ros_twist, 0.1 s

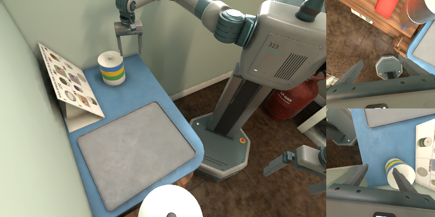R 146 -685 235, 0 0 -100, 59 -81 0, 90. L 560 99 318, 0 0 -100, 0 -100 0, 128. Base. Camera 869 -239 902, -55 -18 -81, -38 92 6

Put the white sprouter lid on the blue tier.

finished: true
